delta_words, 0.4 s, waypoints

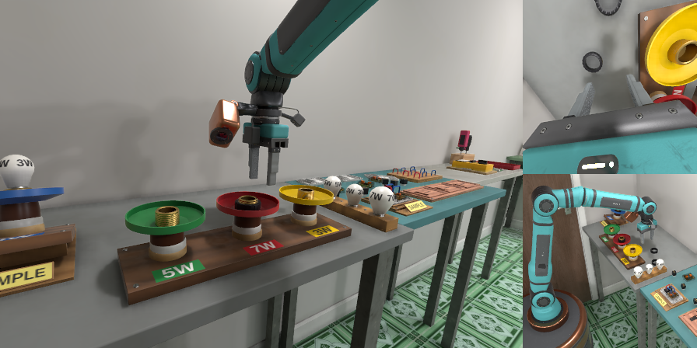R 9 132 590, 0 100 0, 59 0 -80, 58. Camera 978, 1 21 98, 100 -5 0

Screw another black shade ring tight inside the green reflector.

R right 7 down 38 away 42 cw 8
